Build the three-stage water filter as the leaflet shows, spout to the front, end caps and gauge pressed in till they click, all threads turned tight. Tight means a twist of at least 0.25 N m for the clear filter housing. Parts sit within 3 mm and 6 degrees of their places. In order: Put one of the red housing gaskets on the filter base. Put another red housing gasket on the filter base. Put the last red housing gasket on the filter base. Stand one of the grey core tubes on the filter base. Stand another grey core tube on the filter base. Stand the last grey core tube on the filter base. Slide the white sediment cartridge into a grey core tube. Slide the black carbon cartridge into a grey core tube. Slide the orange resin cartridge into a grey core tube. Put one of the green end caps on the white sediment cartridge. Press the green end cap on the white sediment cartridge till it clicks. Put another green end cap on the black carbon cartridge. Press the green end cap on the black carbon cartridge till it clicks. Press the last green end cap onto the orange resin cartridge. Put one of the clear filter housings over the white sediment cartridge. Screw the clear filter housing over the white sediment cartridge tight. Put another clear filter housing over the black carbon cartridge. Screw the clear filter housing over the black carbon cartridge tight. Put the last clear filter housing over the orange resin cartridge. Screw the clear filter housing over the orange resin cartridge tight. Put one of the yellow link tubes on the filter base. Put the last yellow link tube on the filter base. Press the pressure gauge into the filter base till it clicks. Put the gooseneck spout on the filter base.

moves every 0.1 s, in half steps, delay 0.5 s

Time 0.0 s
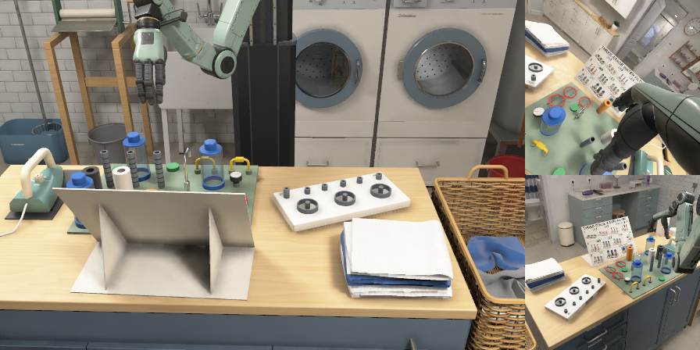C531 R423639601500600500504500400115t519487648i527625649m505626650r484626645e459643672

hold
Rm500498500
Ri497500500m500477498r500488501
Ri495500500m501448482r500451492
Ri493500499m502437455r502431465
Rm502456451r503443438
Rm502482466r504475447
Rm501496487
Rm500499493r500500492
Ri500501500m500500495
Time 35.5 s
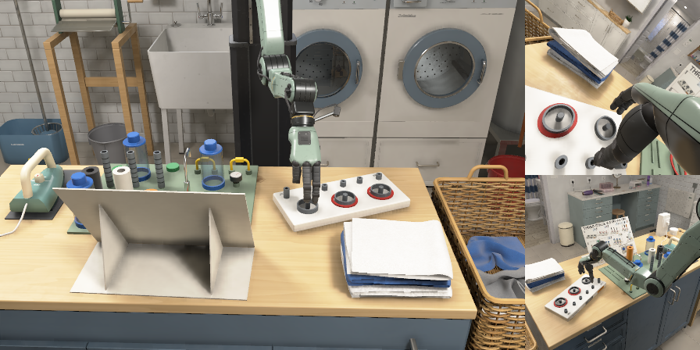C531 R524695558502600501492501400092t520501649i530612650m508612650r487548580e506651672

R391514483501538504500
R392514481499538504500
R394514482499536502500
R393514484499536502500
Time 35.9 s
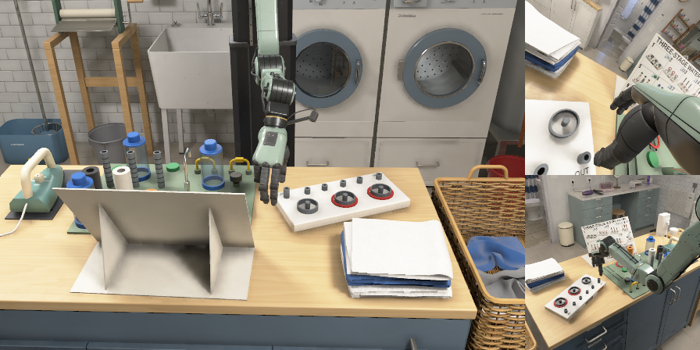C531 R501695555502600501465502406092t520501649i530612650m508612650r487548580e501651669

R393514484499536504500
R398516483499534504500
R414520485499530502500
R446530492499518502500
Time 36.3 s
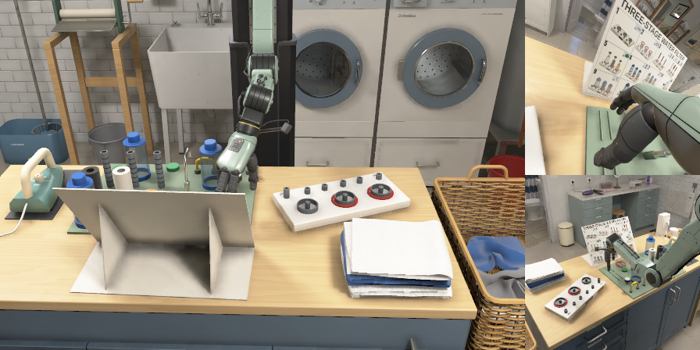C531 R477697551501600501440501420092t520501649i530612650m508612650r487548580e496648663

R476532496499508502500
R496520499
hold
R502500501
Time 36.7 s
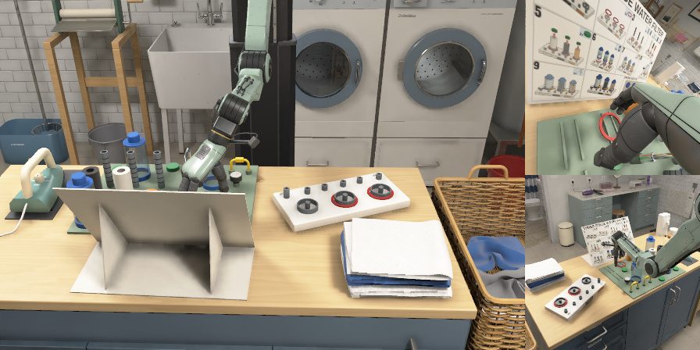C531 R453701548501600500421501439092t520501649i530612650m508612650r487548580e489642654

hold
hold
hold
hold
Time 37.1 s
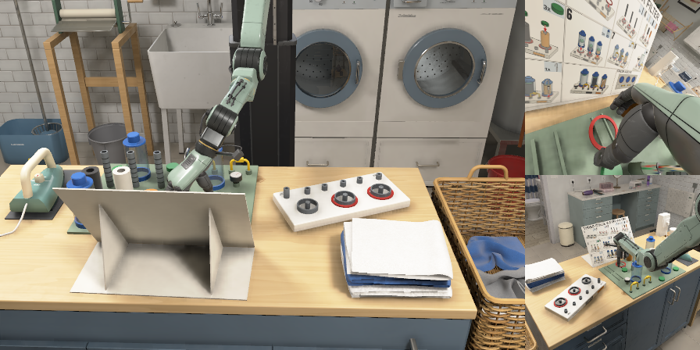C531 R446706547501600501415501447092t520501649i530612650m508612650r487548580e486639650

R500510500t500502500m500497500
R500520500t500504500i500497500m500495500
R499522502t500504500m500495500
R500520500t500504500m500495500
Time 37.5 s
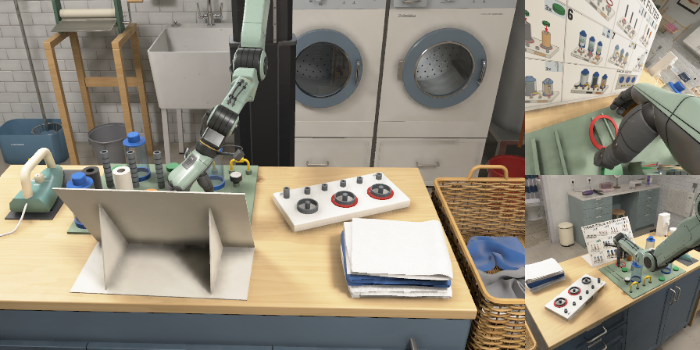C531 R446706547500600500416500447092t520501649i530612650m508612650r487548580e487639650

R502512501t500504500i500497500m500495500
Rt500504500m500495500
Rt500504500i500497500m500495500
Rt500504500i500497500m500495500
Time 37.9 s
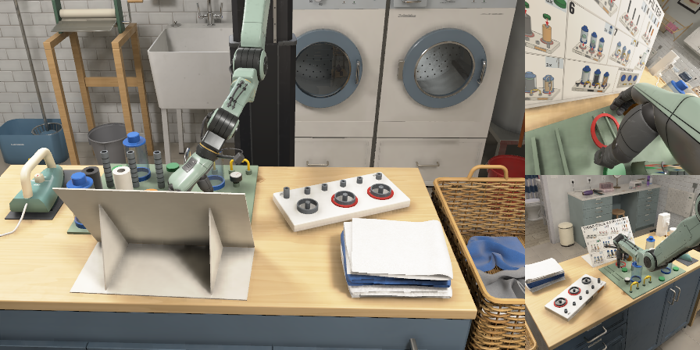C531 R446709547500600501416500446087t520503649i530611650m508608650r487548580e486639650

Rt500504500m500495500
Rt500499500i501497500m500499500
Ri501497500
Ri500497500
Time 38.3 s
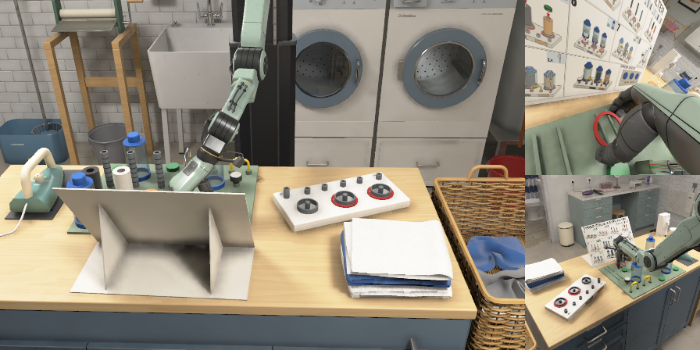C531 R446711547500600500416500446078t520508649i530607650m508602650r487548580e486639650

Ri500497500
Ri500497500
Ri500496500
Ri500496500
Ri500496500
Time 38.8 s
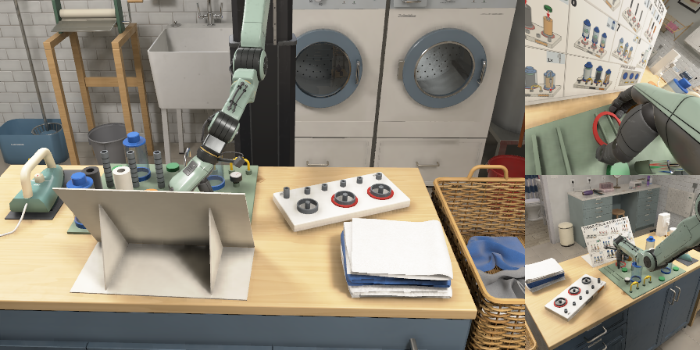C531 R446711547500600500416500446073t520508649i531603650m508599650r487548580e486639650

Rt500502500i500500499m500499500
Rt500507500i500499499m500497499r500500498
Rt500511500i499497500m500495499r500500496
Ri499495500
R500498500t500511500i499493500m500494500r500500496
R500480500r500500497
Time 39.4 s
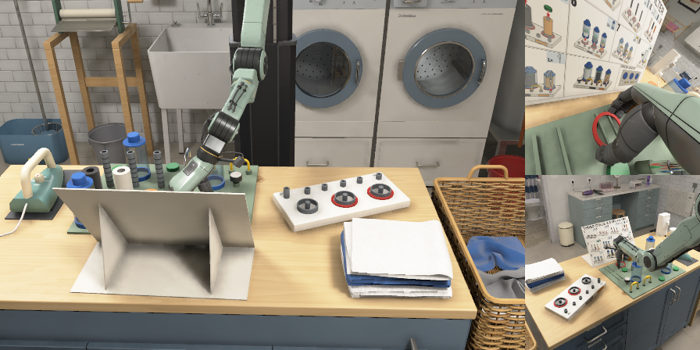C531 R446711547500600500416500446071t520508649i531597650m508599650r487548580e486639650

R502462501498498499500r500500497
R521460501497490501500m500495499r500501497
R545470505499480502500
R566482506499470502500i500495500r500501497
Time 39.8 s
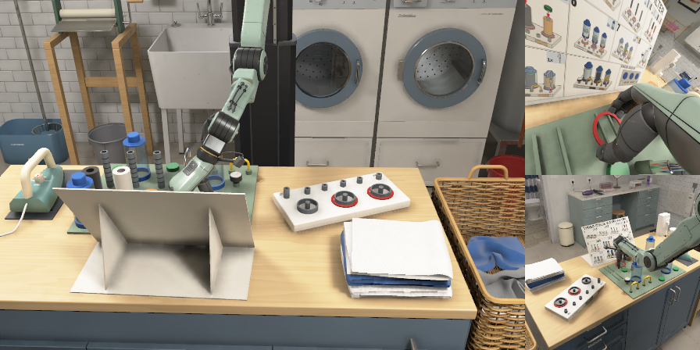C531 R446711547500600500416500446068t520510649i531598650m508598650r487548576e486639650

R575492505499466502500
R577494504499464504500r500501497
R577492504499464502500
R576490506499464502500
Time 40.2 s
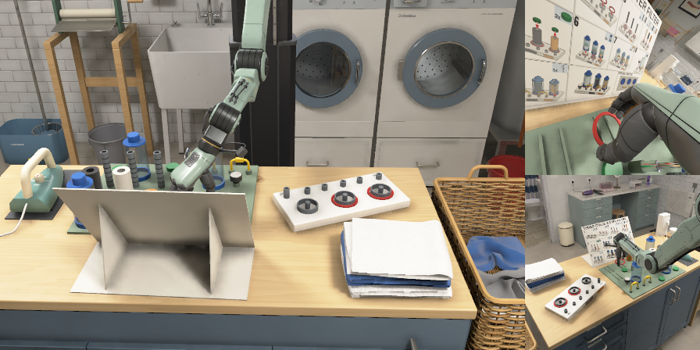C531 R449704547499600499419499442068t519510649i531597650m508597650r487549572e487641652

R578486506499464502500t501511499r500502499
R579486504499464502500
R577486504502464501500
R577486504502464501500
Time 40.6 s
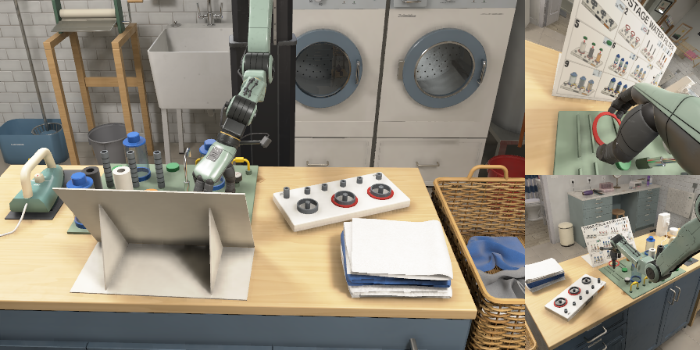C531 R465702548497600498436497423068t519510649i531597650m508597650r486550568e492646660

R577486504502464501500
R577488504502464501500
R577488504504464501500
R576492506504464501500
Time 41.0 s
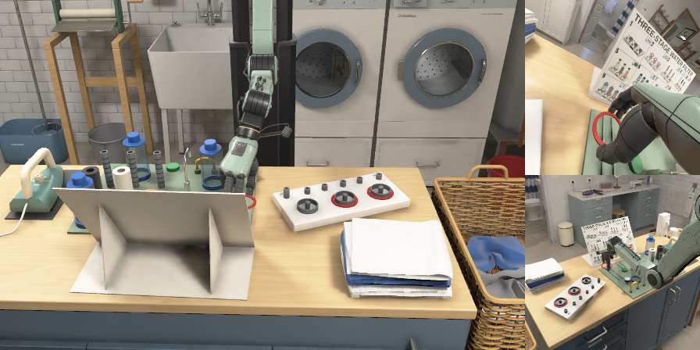C531 R482699549495600497460495409068t520510649i531598650m508597650r486552567e496649666

R576494506504464501500
R577500510504464501500
R576504514502464501500
R565516514502468501500
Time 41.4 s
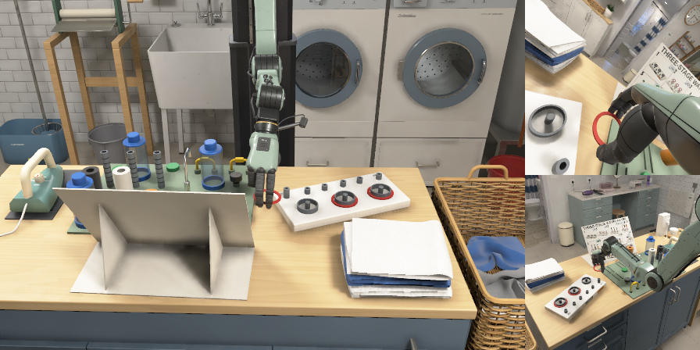C531 R499696550495600497487496401068t520510648i531598650m508597650r486552567e500650668

R552528510502474501500
R530532506502486501500
R510530501
R502520501
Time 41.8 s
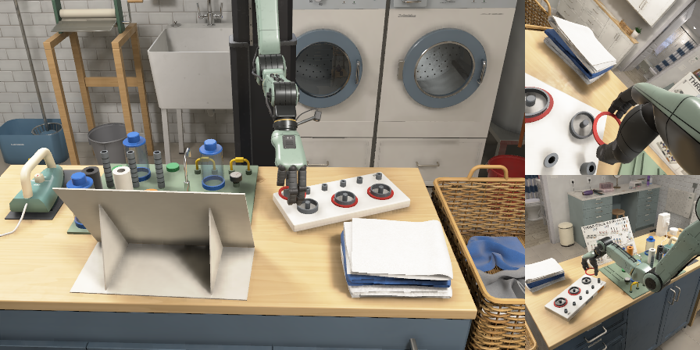C531 R517695552493600498515499401068t520510648i531598650m508597650r486552567e503650667

hold
hold
hold
hold
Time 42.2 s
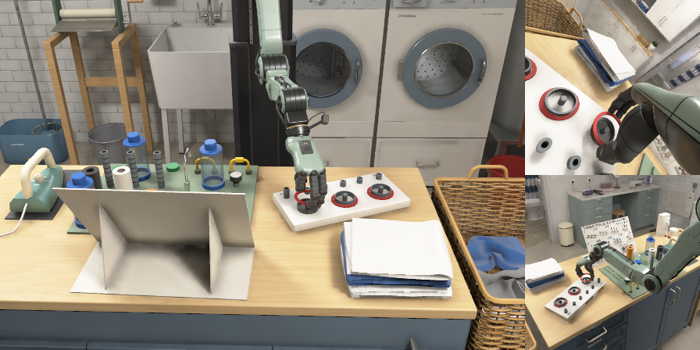C531 R526701554492600498530501405068t520510648i531598650m508597650r486552567e505650667

hold
hold
hold
hold
R499504497501500498500
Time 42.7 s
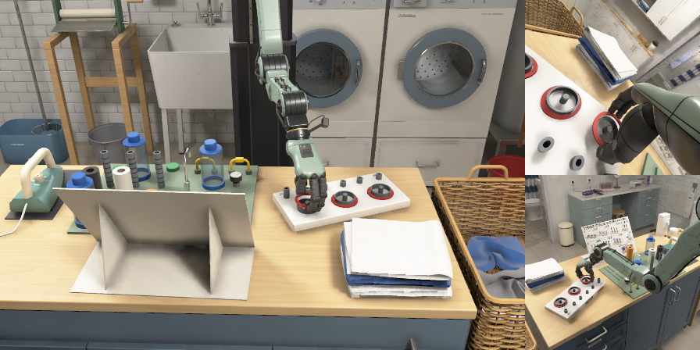C531 R526703554492600498530500404068t520510648i531598650m508597650r486552567e505650668

R498508495499500496500
R497508497
R498508499501500498500
R498504499
R496502499
R496504499
R498506499501500496500
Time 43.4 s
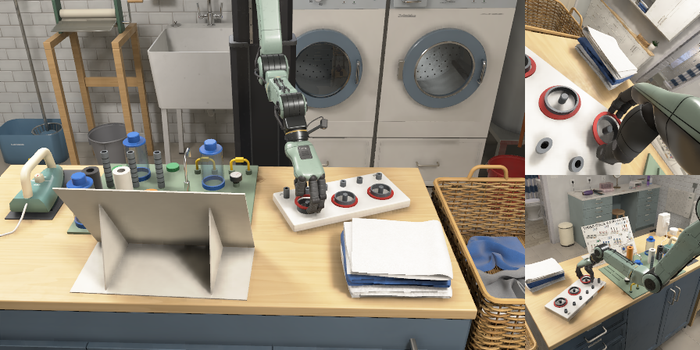C531 R526704553494600498530500404068t520510648i531598650m508597650r486552567e505650667

R498508499503500491500
R496508499504500489500
R498504499503500492500
hold
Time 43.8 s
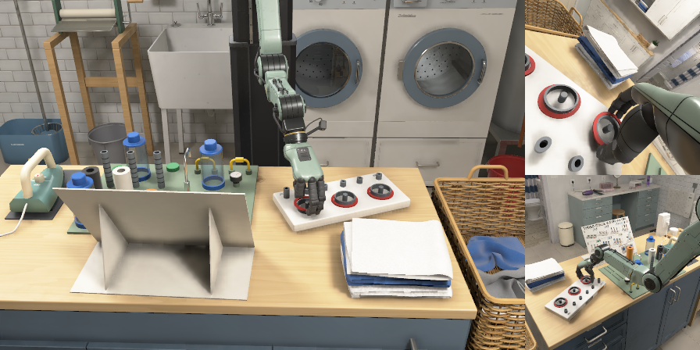C531 R525705553495600498530500404068t520510648i531598650m508597650r486552567e504650667

hold
hold
hold
R500502500500502500500t501505500i499497500m500498500
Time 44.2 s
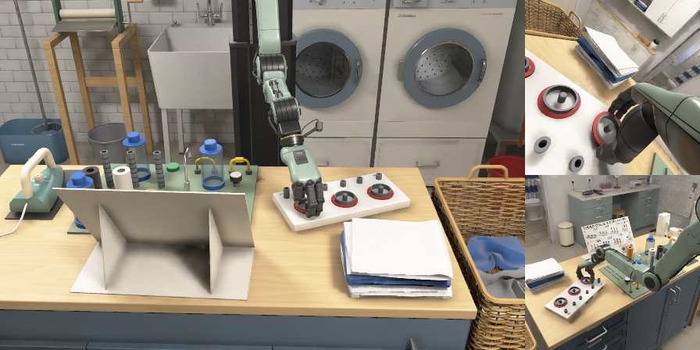C531 R525706553501600500530500405068t520510648i531597650m508597650r486552567e503649666

R500500500t500499500i500499500m500499500
R499500502500504500500i500501500m500501500
Rm500501500
R500500500500504500500t499500500i500502500m500502500
Rt500499500
R500500500500504500500t500495500i500505500m500506500r500500501
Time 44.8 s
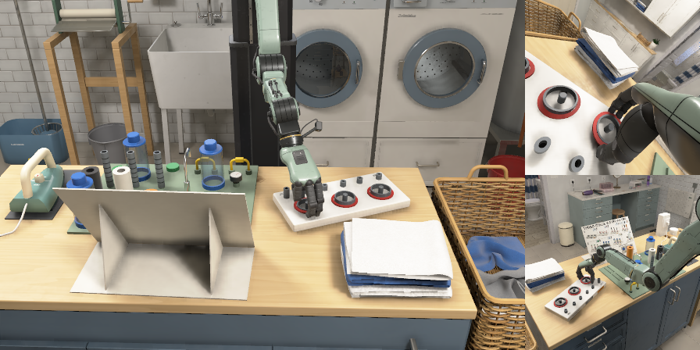C531 R525706553501600500529500404068t520510648i531598650m508597650r486552567e503649666

Rt500493500i500509500m500512500r500498505
R500500500500502500500i500509500m500514500r500499506
Rt500498500m500511499r500499506
Rt500501500m500506499r500499506
